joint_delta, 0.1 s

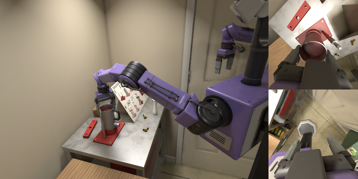R joints 155 66 68 130 1 -130 111, 301 -219 378, 0 0 -100, 0 -100 0, 94. L joints 127 30 16 62 -10 -81 17, 611 414 184, 0 0 -100, -8 -100 0, 86. Torso joints 787. Base. Camera -230 682 722, 79 -44 -43, -51 -86 -6

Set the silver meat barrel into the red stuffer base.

R502504500503501498501500 L499500499504498507499490 B500500500
